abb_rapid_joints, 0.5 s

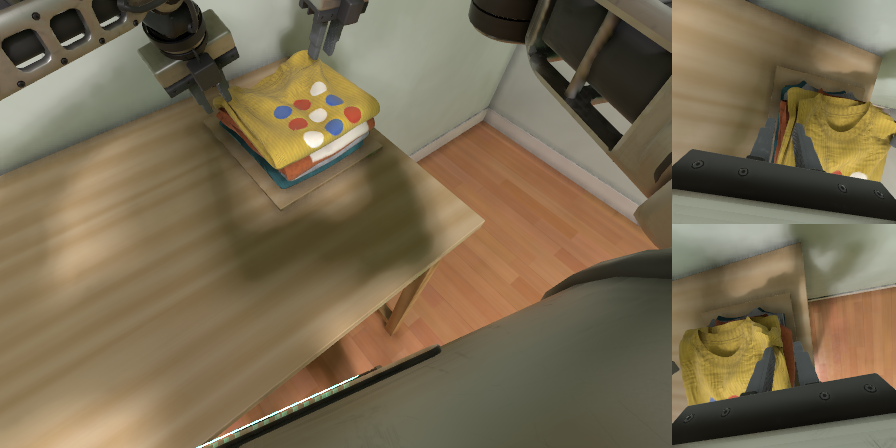R joints 87 18 -94 26 -73 73 -13, 664 -225 915, 19 24 -95, 34 -92 -17, 26. L joints 84 4 -87 57 -107 75 71, 596 -15 915, 29 -9 -95, 25 -95 17, 26. Torso joints 398. Base. Head -22 58. Camera 104 -26 1256, 49 -20 -85, -38 -93 0
T_ROB_R: MoveAbsJ [87.3,18.2,-94.5,26.4,-73.5,72.8,-13.2], vmax, fine, tool0;
T_ROB_R: g_MoveTo 26.4;
T_ROB_L: MoveAbsJ [83.9,4.0,-86.9,57.3,-107.3,74.6,71.0], vmax, fine, tool0;
T_ROB_L: g_MoveTo 25.6;
Set_torso [397.6];
Set_base [0.0,0.0,0.0];
Set_head [-22.1,57.9];

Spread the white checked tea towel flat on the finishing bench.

T_ROB_R: MoveAbsJ [90.0,24.6,-94.6,34.8,-74.5,71.9,-10.8], vmax, fine, tool0;
T_ROB_L: MoveAbsJ [86.5,9.8,-87.0,67.9,-108.1,78.0,75.7], vmax, fine, tool0;
Set_base [-0.1,0.0,0.0];
Set_head [-21.9,57.9];
